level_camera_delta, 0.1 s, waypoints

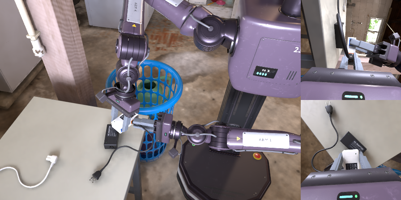R -107 665 529, -18 96 -19, -74 -1 68, 45. L -48 673 537, -97 -1 23, 1 -100 0, 13. Camera 1532, 0 72 69, 100 0 0

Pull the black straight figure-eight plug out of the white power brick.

R500499500500500500490 L502500499501500500487
